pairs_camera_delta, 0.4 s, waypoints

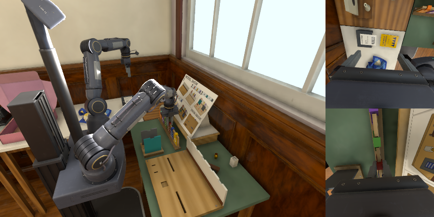R 46 100 1127, 3 87 49, 95 -18 25, 16. L -273 -281 1324, 3 87 49, 31 46 -84, 110. Base. Camera 719, -3 -87 -49

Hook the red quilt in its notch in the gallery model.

R: position x=-2 y=-69 z=-42 rotation rx=+0.1 ry=+0.0 rz=+0.0 grip=-4 | L: position x=+0 y=+0 z=+0 | base forward=+0 left=+0 turn_left=+0.0
